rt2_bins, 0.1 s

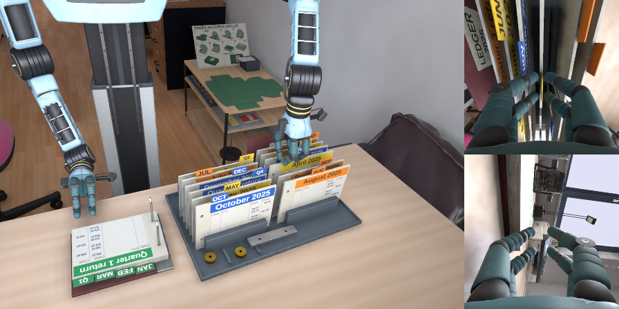R 442 -100 806, 99 14 0, -2 13 99, 16, tips 18 -16 131, 19 16 131, -19 16 131, -19 -17 131. L 454 430 910, 0 0 -100, 98 19 0, 8, tips 19 12 131, 19 -12 131, -19 -12 131, -19 12 131. Base. Camera 1111 73 1438, -77 23 -59, 25 97 6

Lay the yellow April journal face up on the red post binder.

0 128 128 128 128 128 128 218 128 128 128 128 128 128 128 128 128 128 128 128 128 128 128 128 128 128 238 128 128 128 128 128 128 128 128 128 128 128 128 128 128 128
